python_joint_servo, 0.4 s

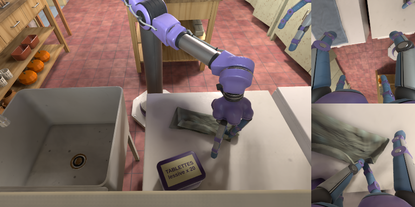R joints 66 -6 22 24 -90 13, 842 -172 36, 21 2 -98, 92 32 21, 0, tips 0 -8 183, 123 0 175, -1 10 184, -120 0 175. L joints 72 -6 48 55 -153 156, 789 221 288, 10 10 -99, 2 -99 -10, 195, tips 0 110 179, 110 0 179, 0 -110 179, -110 0 179. Camera 994 -575 643, -55 32 -77, 54 84 -4
right.servo_j([1.144, -0.106, 0.390, 0.426, -1.578, 0.232])
right.gripper.move(0.000)
right.move_thumb(0.000, -0.008, 0.183)
right.move_index(0.123, 0.000, 0.175)
right.move_middle(-0.001, 0.010, 0.184)
right.move_ring(-0.120, 0.000, 0.175)
left.servo_j([1.251, -0.098, 0.845, 0.960, -2.664, 2.722])
left.gripper.move(0.195)
left.move_thumb(0.000, 0.110, 0.179)
left.move_index(0.110, 0.000, 0.179)
left.move_middle(0.000, -0.110, 0.179)
left.move_ring(-0.110, 0.000, 0.179)

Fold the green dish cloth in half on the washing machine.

right.servo_j([1.160, -0.106, 0.409, 0.460, -1.664, 0.476])
right.move_thumb(0.000, 0.009, 0.174)
right.move_index(0.129, 0.000, 0.171)
right.move_middle(0.000, -0.012, 0.172)
right.move_ring(-0.116, 0.000, 0.177)
